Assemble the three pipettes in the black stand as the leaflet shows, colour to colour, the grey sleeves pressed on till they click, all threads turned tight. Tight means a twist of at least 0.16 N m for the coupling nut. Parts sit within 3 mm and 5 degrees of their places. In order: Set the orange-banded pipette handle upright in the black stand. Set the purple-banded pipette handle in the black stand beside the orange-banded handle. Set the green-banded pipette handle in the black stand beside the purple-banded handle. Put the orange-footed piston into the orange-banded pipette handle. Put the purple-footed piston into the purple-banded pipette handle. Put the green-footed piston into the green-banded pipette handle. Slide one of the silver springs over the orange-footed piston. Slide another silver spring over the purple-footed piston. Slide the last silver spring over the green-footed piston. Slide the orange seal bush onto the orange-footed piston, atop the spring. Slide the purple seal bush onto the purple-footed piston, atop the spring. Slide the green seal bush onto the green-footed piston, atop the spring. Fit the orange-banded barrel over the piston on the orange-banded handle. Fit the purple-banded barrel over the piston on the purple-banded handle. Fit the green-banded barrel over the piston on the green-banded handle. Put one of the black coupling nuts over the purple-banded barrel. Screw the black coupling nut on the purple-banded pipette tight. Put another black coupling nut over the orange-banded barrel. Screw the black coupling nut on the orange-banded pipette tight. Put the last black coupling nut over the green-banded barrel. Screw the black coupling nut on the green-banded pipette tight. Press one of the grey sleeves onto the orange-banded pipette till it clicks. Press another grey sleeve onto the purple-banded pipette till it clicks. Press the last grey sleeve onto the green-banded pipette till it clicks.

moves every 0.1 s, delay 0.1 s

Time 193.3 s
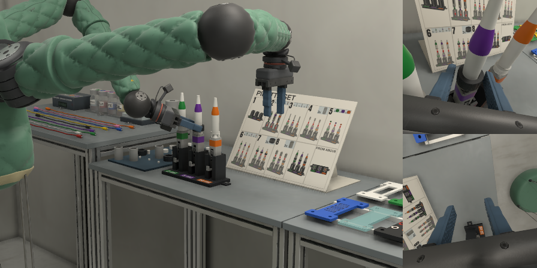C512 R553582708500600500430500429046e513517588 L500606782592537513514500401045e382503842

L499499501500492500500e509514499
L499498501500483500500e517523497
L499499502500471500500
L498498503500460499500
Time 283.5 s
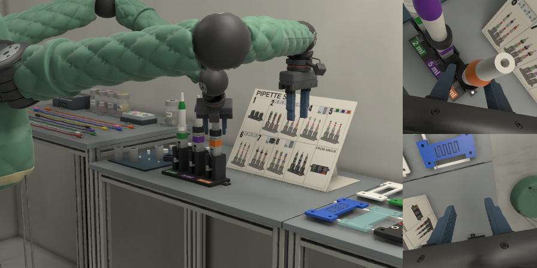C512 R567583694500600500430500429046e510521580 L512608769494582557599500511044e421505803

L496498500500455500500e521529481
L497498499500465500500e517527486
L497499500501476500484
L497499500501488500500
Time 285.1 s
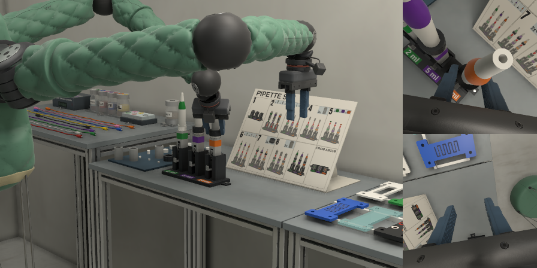C512 R567582694500600500430500429046e510521580 L513608769518581555595500470037e417501807

L498498498500527501500e489499514
L497498498500515501500
hold
L498498500
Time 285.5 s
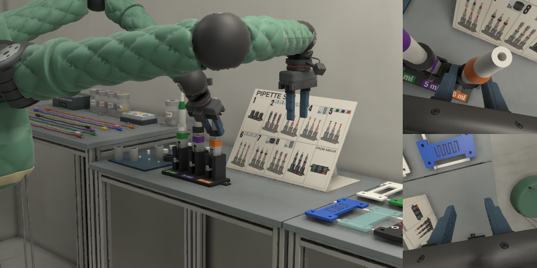C512 R567582694500600500430500429046e510521580 L513608769534582547581500441036e411498814

hold
L498498501500500500510
L498498501500500500508
hold
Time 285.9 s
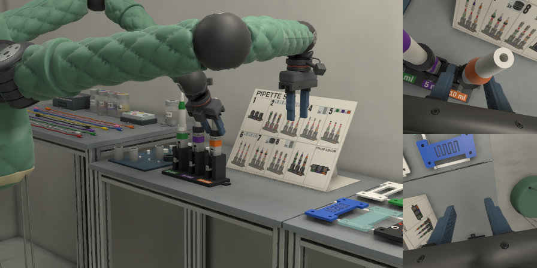C512 R567582694500600500430500429046e510521580 L513608769534582547581500441046e410498814

hold
L498499500500499500500
L498499500500493500500
L498498500500484500500
L498498501500470500500
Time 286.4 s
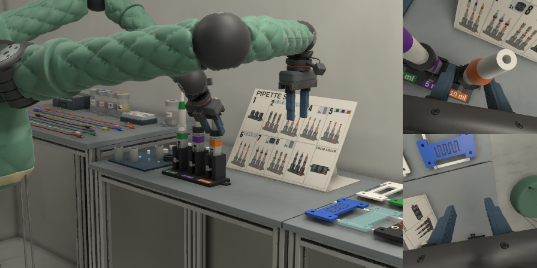C512 R567582694500600500430500429046e510521580 L513608769530582549585500447044e413499812

L497498501500459499500e528519472
L497499499500454499500
L497498500500454500500e526525474
L496498500500454500500
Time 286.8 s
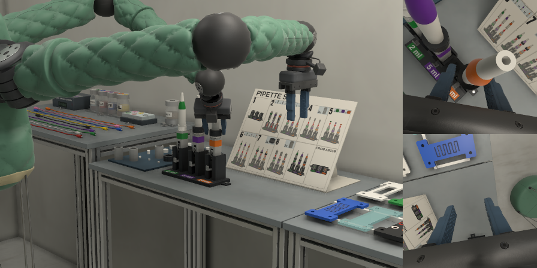C512 R567582694500600500430500429046e510521580 L512608769503582557600499495044e420503805

L496498500500456500500
L496499500500465500500e516526486
L497499501500476500484
L498498499500488500500
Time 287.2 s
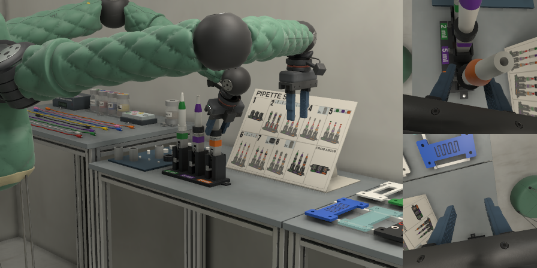C512 R567582694500600500430500429046e510521580 L512608769467582547582500557044e426512800

hold
hold
L498498500500502500500
L499498500500508500500
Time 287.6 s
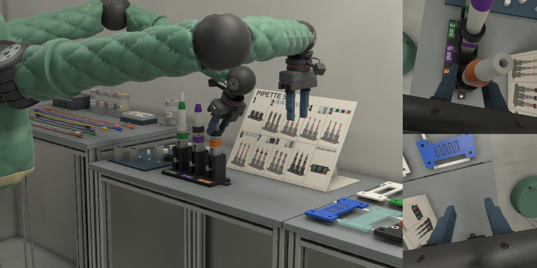C512 R567582694500600500430500429046e510521580 L511608769464582545578500562037e426513799

L499498500500517500500
L499498501500530500500e498493500
L499498501500542500500
L500498501500548500500e489485510
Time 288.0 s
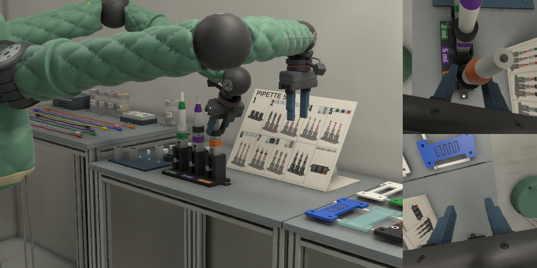C512 R567582694500600500430500429046e510521580 L512608769475582552590500544037e425510800

L500498501500549500500
L500498499500550501500e482488520
L499498500500547501500
L499498500500537501500e484496520
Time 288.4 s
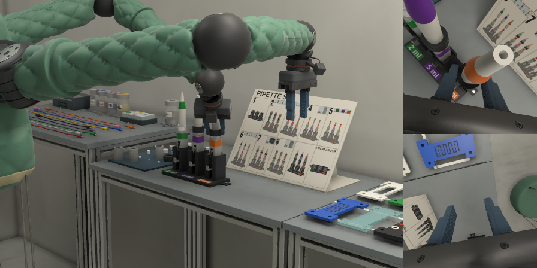C512 R567582694500600500430500429046e510521580 L513608769514582556597500477037e417501808

L498498498500527501500
L497498497500515501500
hold
hold
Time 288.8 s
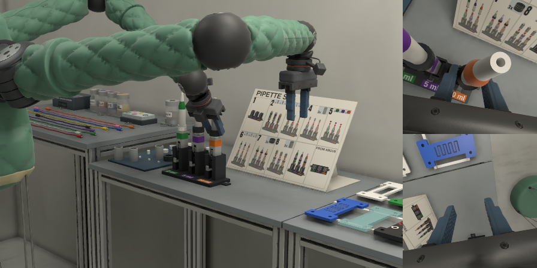C512 R567582694500600500430500429046e510521580 L513608769534582547581500442037e411498815

hold
L498498500500501500510
L497498500500501500508
hold
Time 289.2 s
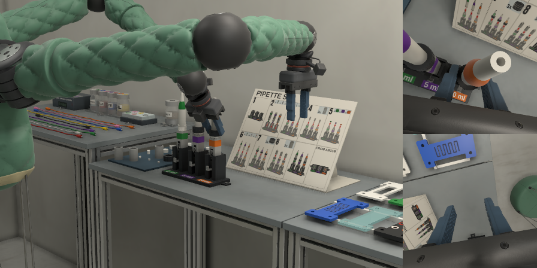C512 R567582694500600500430500429046e510521580 L513608769534582547581500441037e410498815

hold
L499498500500496500500
L499499500500488500500
L498499500500477500500e520512481
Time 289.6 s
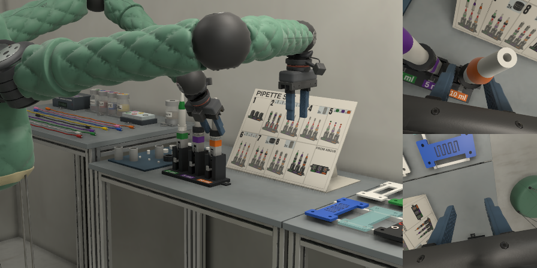C512 R567582694500600500430500429046e510521580 L513607769533582547582500442044e410498815

L498499501500464500500
L497498501500457500500e528521472
L496498500500453500500
L496498500500453500500e525528476
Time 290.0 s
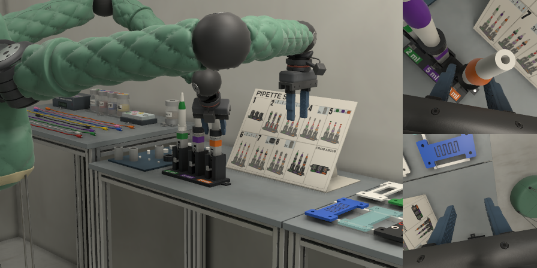C512 R567582694500600500430500429046e510521580 L512608769508582557599500486044e419503806

L496499500500453500500e523529478
L497498500500460500500e519528483
L497498500500471500500
L497498500500482500484
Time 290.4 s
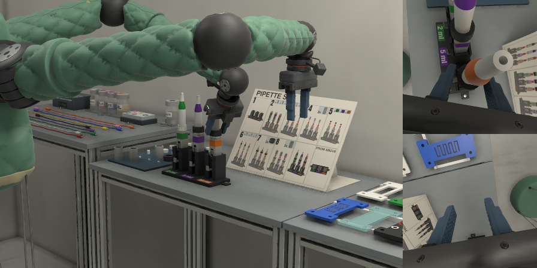C512 R567582694500600500430500429046e510521580 L512608769469582549585500553044e426512800

hold
hold
hold
hold
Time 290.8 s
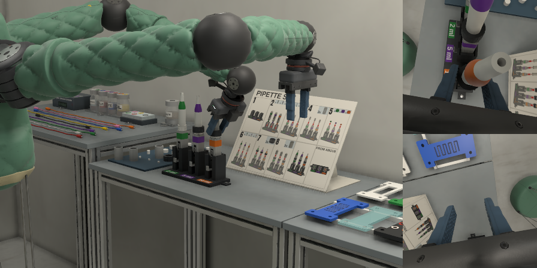C512 R567582694500600500430500429046e510521580 L511607769464582545578500562037e426513800

hold
L499499500500504499500
L499499500500511499500
L499499501500523500500e501495496
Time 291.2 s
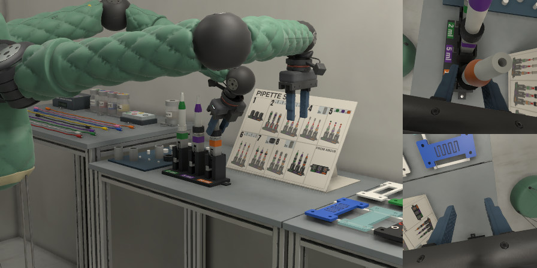C512 R567582694500600500430500429046e510521580 L511607769466582546581500559037e426513800

L500499501500537500500
L500498501500545500500e491485507
L499498502500548500500
L500498501500549500500e484487517
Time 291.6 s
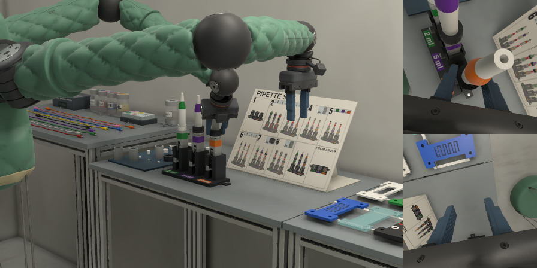C512 R567582694500600500430500429046e510521580 L512608769499582557600500503038e420504805

L500498500500548500500
L499498500500542500500
L499498498500532501500e487499517
L498498498500520501500
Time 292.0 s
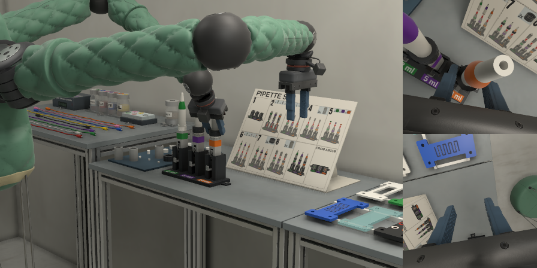C512 R567582694500600500430500429046e510521580 L513608769530582549585500448037e412499813

hold
L498498500500503500500
hold
hold
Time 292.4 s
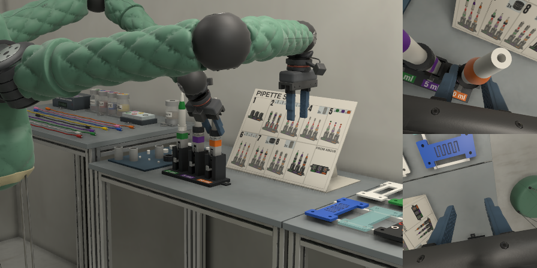C512 R567582694500600500430500429046e510521580 L513608769534582547581500441036e410499815

L498498501500498500500
L498498501500495500500
L498498501501494500500
L498498500501494500500
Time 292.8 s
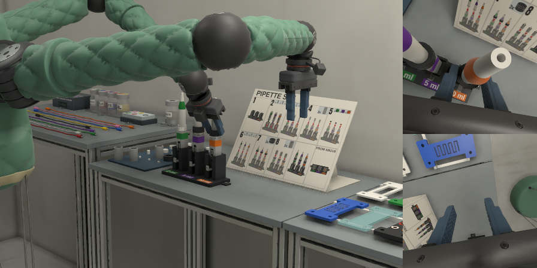C512 R567582694500600500430500429046e510521580 L513608769532582548583500445036e411499815

hold
hold
hold
L498498501500500500510
L498498500
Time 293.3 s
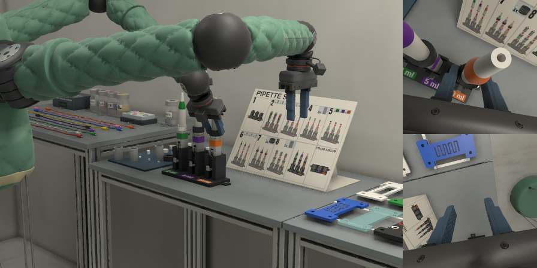C512 R567582694500600500430500429046e510521580 L513608769530582549586500448036e412499813

hold
hold
L498495500
L498489500
